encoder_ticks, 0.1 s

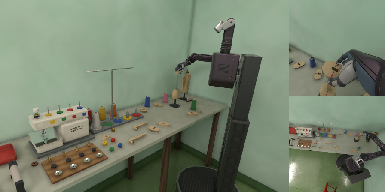R joints 102 102 -100 124 78 -48 57, 413 -347 341, 18 44 -88, 93 -36 1, 28, tips 12 12 105, 14 67 105, 5 38 53, -9 36 47, -18 36 42. Torso joints 759. Base. Camera 91 1348 625, 34 -89 -30, -93 -37 5
3209,3209,914,3462,2932,1499,2700,28,12,12,105,14,67,105,5,38,53,-9,36,47,-18,36,42,759,0,0,2048

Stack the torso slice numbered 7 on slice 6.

3203,3207,907,3461,2923,1505,2711,13,13,28,102,15,52,103,5,38,53,-9,37,47,-18,35,43,759,0,0,2048
